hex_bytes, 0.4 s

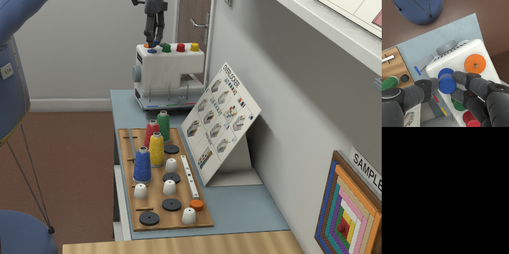R -99 620 1963, 0 100 0, 23 0 97, 18, tips 0 -20 176, 15 20 178, -15 19 177. Base. Camera 905, 3 45 89, 100 -8 0

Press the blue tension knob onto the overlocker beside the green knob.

80880A859800800800FBF80079B85180084A831800849831800800800
